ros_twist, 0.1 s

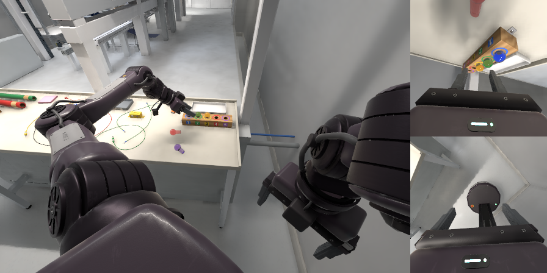R 303 54 242, 0 0 -100, 0 -100 0, 110. L 479 622 107, 67 -21 -71, 30 95 0, 50. Camera 107 67 585, 46 55 -70, 77 -64 0

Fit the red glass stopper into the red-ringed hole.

right_twist: {linear: {x: -0.001, y: 0.000, z: 0.000}, angular: {x: 0.00, y: 0.00, z: 0.00}}
right_gripper: {position: 0.110}
left_twist: {linear: {x: -0.201, y: 0.051, z: -0.031}, angular: {x: 0.14, y: 0.22, z: -0.17}}
left_gripper: {position: 0.050}
